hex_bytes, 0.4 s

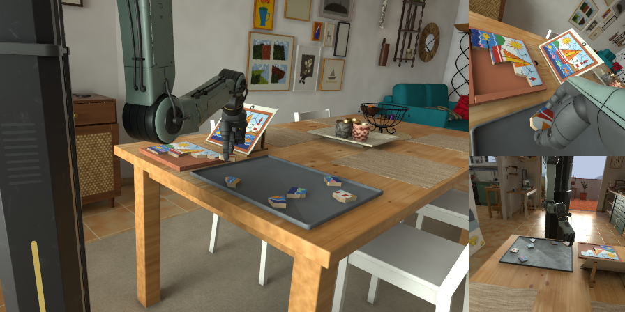R -4 303 1106, 0 100 -6, 18 5 98, 32, tips 19 21 149, 19 91 150, 8 54 76, -13 52 68. Base. Camera 371, 1 27 96, 100 -5 0

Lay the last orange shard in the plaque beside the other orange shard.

9AE8E97E383B78B1A0DAB800800800800800800800800800800800800800800800
